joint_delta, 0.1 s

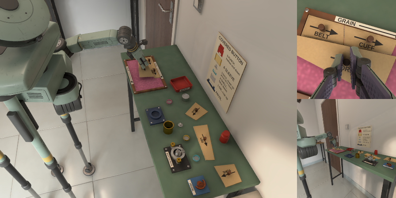R joints -114 92 72 120 95 85 -38, 550 388 903, 37 23 -90, 53 -85 0, 11. Torso joints 583. Base. Camera 591 -670 1740, -1 68 -73, 100 2 1

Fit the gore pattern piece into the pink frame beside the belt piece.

R501499501500502499499489 B500500500
